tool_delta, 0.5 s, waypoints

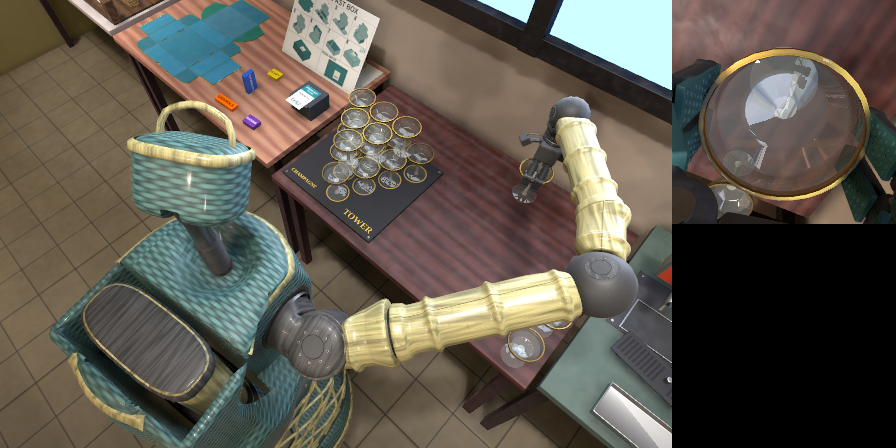R 542 1013 787, 0 100 0, 55 0 84, 90. Base. Camera 1279, -3 85 53, 100 3 0

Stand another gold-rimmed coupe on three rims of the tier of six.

R688501442501501508490 B500500500
